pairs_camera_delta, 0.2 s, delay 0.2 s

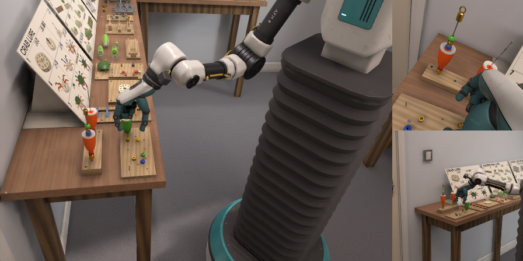R -186 -11 938, -7 91 41, -99 -1 -15, 29, tips 15 16 125, 15 78 125, 6 44 74, -10 40 66, -21 40 59. Base. Camera 691, 10 -78 -62

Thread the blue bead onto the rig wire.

position x=+31 y=+57 z=-5 rotation rx=+0.8 ry=-8.0 rz=-6.6 grip=-1 thumb thumb_x=+0 thumb_y=+0 thumb_z=+0 index index_x=+0 index_y=+0 index_z=+0 middle middle_x=+0 middle_y=+0 middle_z=+0 ring ring_x=+0 ring_y=+0 ring_z=+0 little little_x=+0 little_y=+0 little_z=+0 | base forward=+0 left=+0 turn_left=+0.0
